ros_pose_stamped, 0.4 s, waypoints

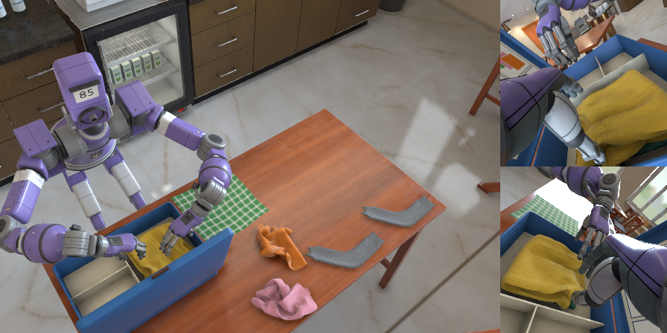R 574 -112 172, 6 13 -99, 17 97 14, 32, tips 15 23 125, 21 70 125, 4 70 125, -12 71 122. L 588 45 117, 2 -28 -96, -9 96 -28, 96, tips 15 12 123, 21 -106 124, 4 -106 125, -13 -107 121. Base. Camera 1353 -275 1486, -50 41 -77, 60 80 3
right_pose: {position: {x: 0.5742, y: -0.1124, z: 0.1720}, orientation: {x: 0.088, y: 0.993, z: 0.070, w: 0.023}}
right_gripper: {position: 0.0316}
right_thumb: {thumb_x: 0.0151, thumb_y: 0.0234, thumb_z: 0.1245}
right_index: {index_x: 0.0208, index_y: 0.0700, index_z: 0.1252}
right_middle: {middle_x: 0.0041, middle_y: 0.0700, middle_z: 0.1251}
right_ring: {ring_x: -0.0125, ring_y: 0.0707, ring_z: 0.1215}
left_pose: {position: {x: 0.5879, y: 0.0454, z: 0.1166}, orientation: {x: -0.048, y: 0.989, z: -0.140, w: 0.005}}
left_gripper: {position: 0.0960}
left_thumb: {thumb_x: 0.0151, thumb_y: 0.0120, thumb_z: 0.1226}
left_index: {index_x: 0.0214, index_y: -0.1061, index_z: 0.1238}
left_middle: {middle_x: 0.0041, middle_y: -0.1063, middle_z: 0.1250}
left_ring: {ring_x: -0.0128, ring_y: -0.1066, ring_z: 0.1214}
base: {forward: 0.0000, left: 0.0000, turn_left: 0.000}

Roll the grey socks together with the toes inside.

right_pose: {position: {x: 0.5741, y: -0.1125, z: 0.1722}, orientation: {x: 0.088, y: 0.993, z: 0.070, w: 0.023}}
right_gripper: {position: 0.0318}
right_thumb: {thumb_x: 0.0151, thumb_y: 0.0233, thumb_z: 0.1243}
right_index: {index_x: 0.0208, index_y: 0.0702, index_z: 0.1252}
right_middle: {middle_x: 0.0041, middle_y: 0.0702, middle_z: 0.1251}
right_ring: {ring_x: -0.0125, ring_y: 0.0708, ring_z: 0.1215}
left_pose: {position: {x: 0.5799, y: 0.0661, z: 0.1511}, orientation: {x: -0.089, y: 0.995, z: 0.051, w: -0.002}}
left_thumb: {thumb_x: 0.0152, thumb_y: 0.0117, thumb_z: 0.1228}
left_index: {index_x: 0.0213, index_y: -0.1062, index_z: 0.1238}
left_middle: {middle_x: 0.0042, middle_y: -0.1060, middle_z: 0.1249}
left_ring: {ring_x: -0.0127, ring_y: -0.1065, ring_z: 0.1211}
base: {forward: 0.0000, left: 0.0001, turn_left: 0.000}
